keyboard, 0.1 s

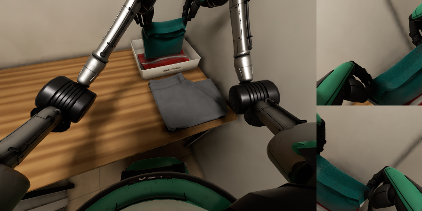R 132 214 597, -20 93 32, -32 -37 87, 0, tips 17 46 121, 18 60 126, 4 59 125, -12 53 121, -28 54 109. L -41 215 542, -1 93 37, 19 37 -91, 2, tips 18 -43 123, 20 -62 127, 5 -59 126, -13 -51 122, -28 -54 109. Base. Head -7 49. Camera 433, 2 86 52, 100 -2 0

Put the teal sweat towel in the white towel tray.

R> d1 f4 s2 k1 L> d1 f3 s2 k1 x2
